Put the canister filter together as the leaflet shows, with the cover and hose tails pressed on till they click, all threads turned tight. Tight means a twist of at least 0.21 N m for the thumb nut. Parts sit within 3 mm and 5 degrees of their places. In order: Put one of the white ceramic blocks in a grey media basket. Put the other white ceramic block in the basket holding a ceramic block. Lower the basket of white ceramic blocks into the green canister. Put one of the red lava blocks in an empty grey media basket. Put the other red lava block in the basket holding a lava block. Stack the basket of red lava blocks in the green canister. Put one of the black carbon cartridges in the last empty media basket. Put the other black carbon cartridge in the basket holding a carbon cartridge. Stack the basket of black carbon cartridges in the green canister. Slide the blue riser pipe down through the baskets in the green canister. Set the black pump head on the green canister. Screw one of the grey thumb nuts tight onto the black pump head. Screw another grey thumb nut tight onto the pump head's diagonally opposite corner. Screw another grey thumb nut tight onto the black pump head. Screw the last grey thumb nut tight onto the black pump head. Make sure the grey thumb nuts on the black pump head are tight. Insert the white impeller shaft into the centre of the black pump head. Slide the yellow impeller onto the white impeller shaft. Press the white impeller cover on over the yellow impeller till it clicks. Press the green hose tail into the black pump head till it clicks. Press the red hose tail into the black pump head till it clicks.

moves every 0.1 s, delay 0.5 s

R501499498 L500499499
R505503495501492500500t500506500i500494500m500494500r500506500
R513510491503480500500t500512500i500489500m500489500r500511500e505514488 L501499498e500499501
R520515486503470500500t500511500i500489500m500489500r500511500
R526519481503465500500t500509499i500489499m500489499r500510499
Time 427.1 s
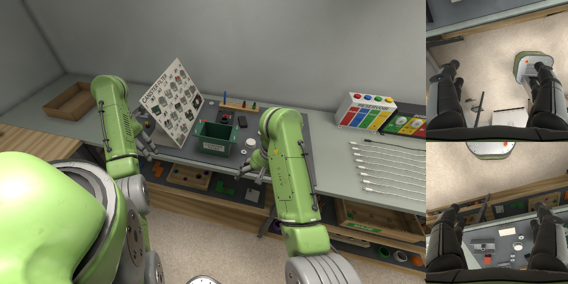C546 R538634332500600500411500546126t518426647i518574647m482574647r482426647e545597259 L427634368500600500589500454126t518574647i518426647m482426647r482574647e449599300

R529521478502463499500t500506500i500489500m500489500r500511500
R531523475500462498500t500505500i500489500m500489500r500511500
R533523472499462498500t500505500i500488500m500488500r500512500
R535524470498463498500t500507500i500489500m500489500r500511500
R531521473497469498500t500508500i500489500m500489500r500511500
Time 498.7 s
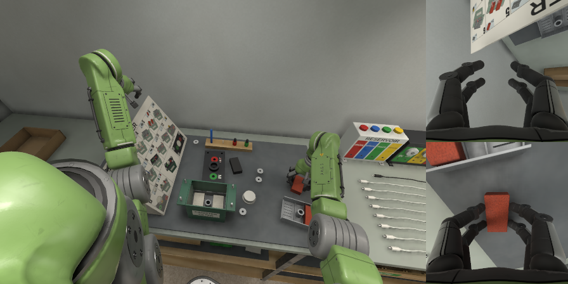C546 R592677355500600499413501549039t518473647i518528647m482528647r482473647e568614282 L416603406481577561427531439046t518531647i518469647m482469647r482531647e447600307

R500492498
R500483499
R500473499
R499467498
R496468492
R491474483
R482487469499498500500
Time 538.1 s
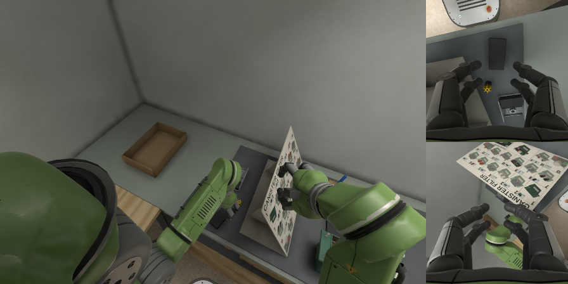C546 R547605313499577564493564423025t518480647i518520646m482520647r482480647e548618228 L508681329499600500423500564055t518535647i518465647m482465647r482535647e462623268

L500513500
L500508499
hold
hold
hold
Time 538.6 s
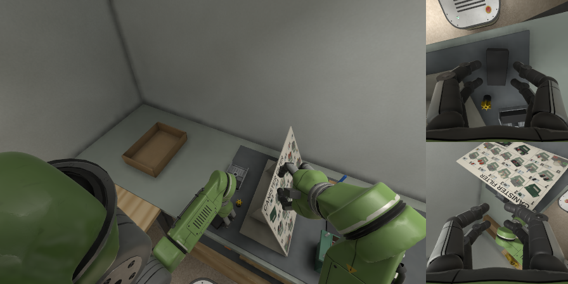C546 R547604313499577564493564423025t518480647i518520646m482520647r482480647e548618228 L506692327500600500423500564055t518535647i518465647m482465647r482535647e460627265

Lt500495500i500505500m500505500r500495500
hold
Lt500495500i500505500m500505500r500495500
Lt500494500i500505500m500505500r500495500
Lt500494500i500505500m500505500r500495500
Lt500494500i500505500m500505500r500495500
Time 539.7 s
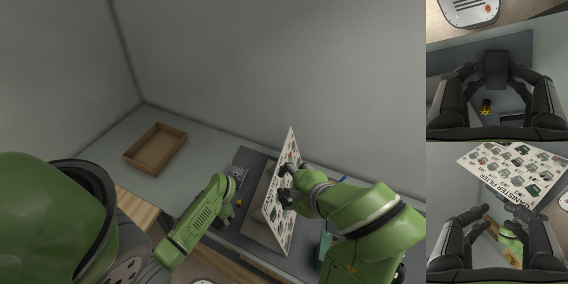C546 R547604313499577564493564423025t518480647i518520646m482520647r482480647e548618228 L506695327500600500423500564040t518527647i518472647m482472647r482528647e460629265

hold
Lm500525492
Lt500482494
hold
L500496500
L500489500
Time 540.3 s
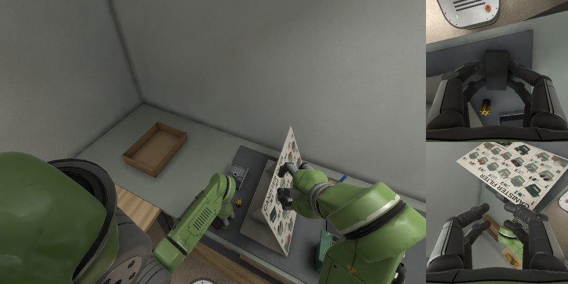C546 R547604313499577564493564423025t518480647i518520646m482520647r482480647e548618228 L506695327500600500423500564036t518525646i518473646m482473646r482526646e460629265

L500480499
L500471499
L499467500500499501500
L496468502500497502500
L490472507501491505500
L481479513501483509500
L475483520502476512500
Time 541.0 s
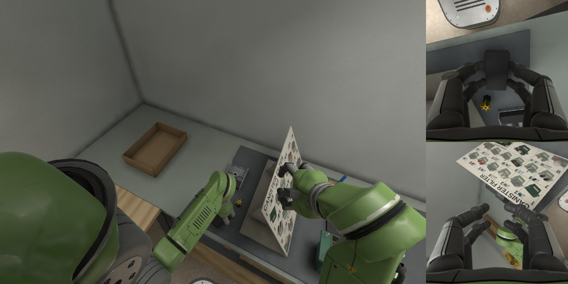C546 R547605313499577564493564423025t518480647i518520646m482520647r482480647e548618228 L506691327500600501423500564036t518525646i518473646m482473646r482526646e460627265

L470484526504470514500
L467483531504470514500
L464482536503473514500
L461482539502475512500
L459483540502474509500
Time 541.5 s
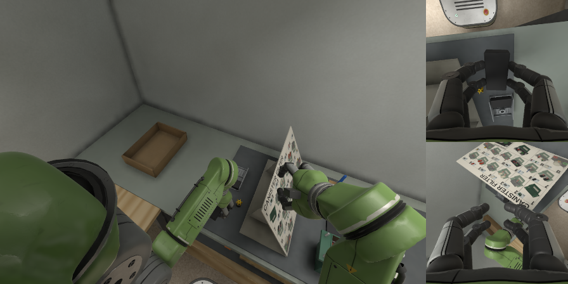C546 R547604313499577564493564423025t518480647i518520646m482520647r482480647e548619228 L501676330493600501415493553036t518525646i518473646m482473646r482526646e461622267

L455486537501473504500
L450489532501473500500
L445491525501472497500
L442494516501472494500
L440496508502473492500
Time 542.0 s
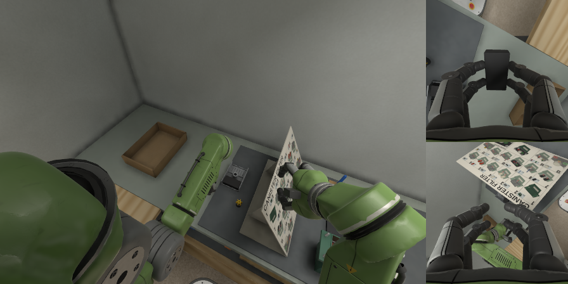C546 R547604313499577564493564423025t518480647i518520646m482520647r482480647e548619228 L482666348470595497405470504036t518525646i518473646m482473646r482526646e468616281

L439497502502474492500
L440498498502476492500
L443499495502477492500
L452499494501480493500
L464499494500486495500
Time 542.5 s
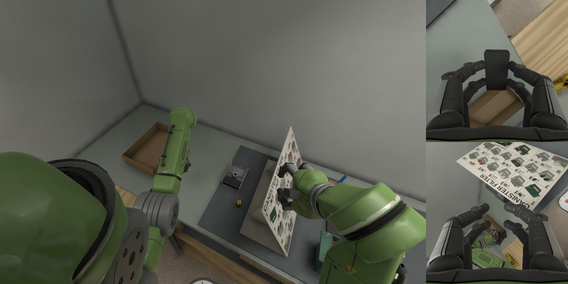C546 R547605313499577564493564423025t518480647i518520646m482520647r482480647e548618227 L455661363477596482415472456036t518525646i518473646m482473646r482526646e463611297

L478499495500492498500
L492499497
L500498499501499500500
hold
L500499498500500501500
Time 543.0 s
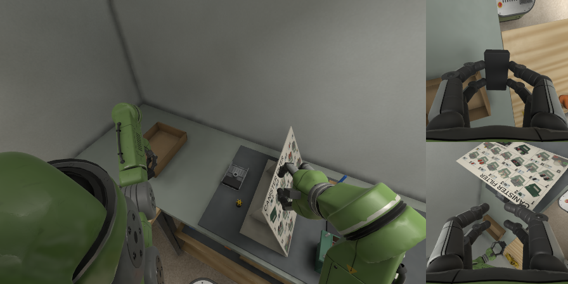C546 R547604313499577564493564423025t518480647i518520646m482520647r482480647e548619228 L425661362502598479439485422036t518525646i518473646m482473646r482526646e448611303

hold
hold
L501499499
hold
L502499498
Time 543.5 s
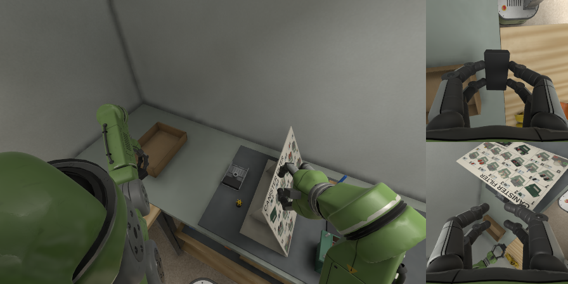C546 R547604313499577564493564423025t518480647i518520646m482520647r482480647e548619227 L420661362507598480445487417036t518525646i518473646m482473646r482526646e445610303

L502499498
hold
hold
L500498499
R500496498e500496500 L500495499e499496501
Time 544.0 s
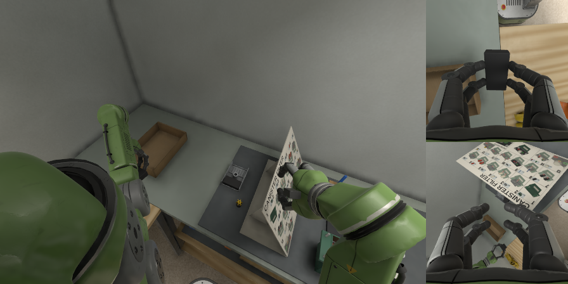C546 R547604313499577564493564423025t518480647i518520646m482520647r482480647e548618227 L420661361506598480445486418036t518525646i518473646m482473646r482526646e445611303

R500491498e500492500 L501491499e500492500
R501490498e500491500 L501490499e500491500
L501494498
hold
L500499499
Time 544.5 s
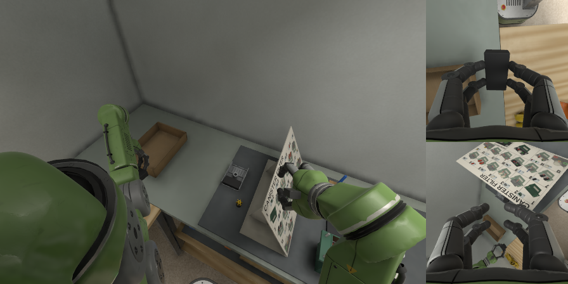C546 R547604313499577564493564423025t518480647i518520646m482520647r482480647e548619227 L420661361506598480445486418036t518525646i518473646m482473646r482526646e445611303

R500499499
hold
hold
B500499494
B500497483
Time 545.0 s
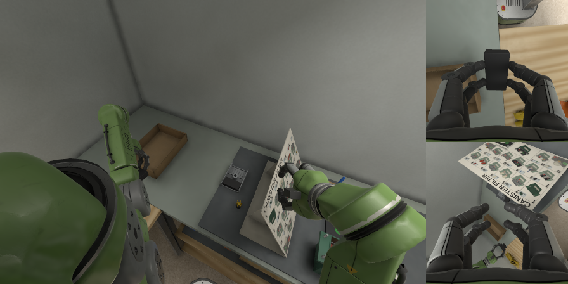C546 R547604313499577564493564423025t518480647i518520646m482520647r482480647e548618228 L420661361506598480445486418036t518525646i518473646m482473646r482526646e445610303

B501495470
B501493458
B501492448
B501490439
B501489432
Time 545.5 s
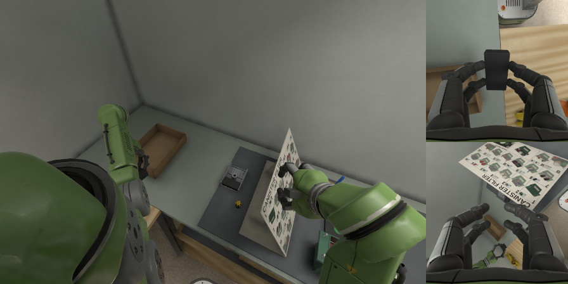C546 R547604313500577564493564423025t518480647i518520646m482520647r482480647e549618228 L420661361506598480445486417036t518525646i518473646m482473646r482526646e445610303

B501488427
B501488424
B501488423
B501488424
B501488428
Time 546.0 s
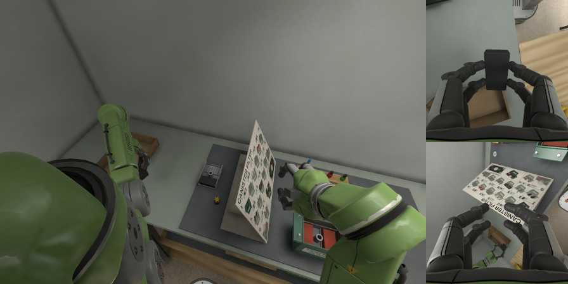C546 R547604313499577564493564423025t518480647i518520646m482520647r482480647e548618229 L420661361506598480445486418036t518525646i518473646m482473646r482526646e443610302

B501489433
B501490440
B501492449
B501494459
B500496471
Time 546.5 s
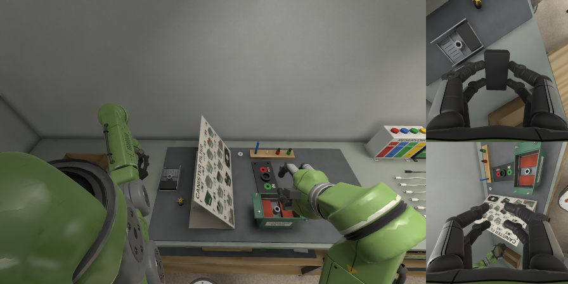C546 R547604313499577564493564423025t518480647i518520646m482520647r482480647e547618229 L420661361506598480445486418036t518525646i518473646m482473646r482526646e442610302

B500497483
hold
hold
L500499499500500499500
hold
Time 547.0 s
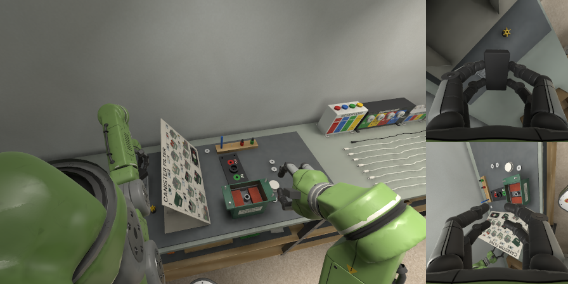C546 R547604313499577564493564423025t518480647i518520646m482520647r482480647e547618228 L420661361505598480445486418036t518525646i518473646m482473646r482526646e443610303

hold
hold
L493508501502491502500
L484518503504480505500e495515499
L480524505506471506500
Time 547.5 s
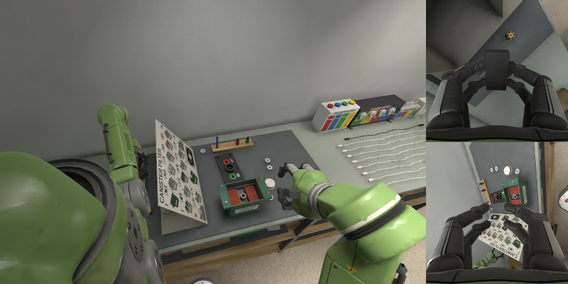C546 R547604313499577564493564423025t518480647i518520646m482520647r482480647e548618228 L420661361506598480445486418036t518525646i518473646m482473646r482526646e445610303

L478526508507466506500
L476530510508466506500
L476533512509468506500
L482530511508475505500
L488523508505482504500
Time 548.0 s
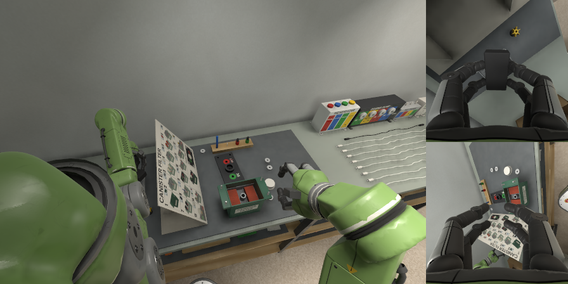C546 R547604313499577564493564423025t518480647i518520646m482520647r482480647e548618228 L415666363505599484463487408036t518525646i518473646m482473646r482526646e444614303

L495512504503490502500
hold
L501499499501500501500
hold
L500500499499500500500
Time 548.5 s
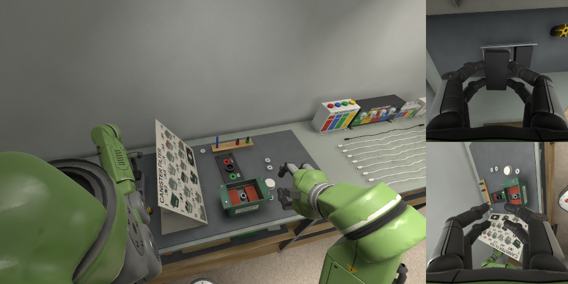C546 R547604313499577564493564423025t518480647i518520646m482520647r482480647e549618227 L404683369501600499517498402036t518525646i518473646m482473646r482526646e441627303

L499506501495501499500
L498511503491502499500
L499515502492501499500
L500516500
L501515499499500500500
